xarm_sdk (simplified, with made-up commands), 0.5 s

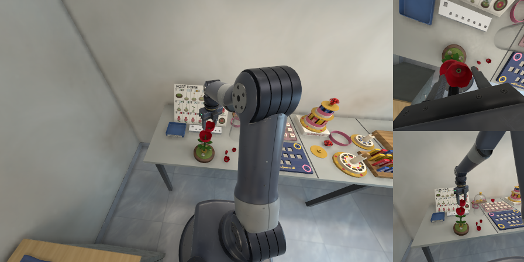R 525 140 271, 0 -1 -100, 57 -82 0, 61. Base. Head 6 50. Camera 18 161 824, 63 6 -77, 10 -100 0
arm.set_servo_cartesian([525.3, 140.1, 270.7, 179.7, 0.3, 34.4])
arm.set_gripper_position(475)
base.move(0.0, 0.0, 0.0)
head.move(5.7, 50.3)

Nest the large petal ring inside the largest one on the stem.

arm.set_servo_cartesian([501.7, 157.4, 256.1, 180.1, 0.1, 34.5])
arm.set_gripper_position(465)
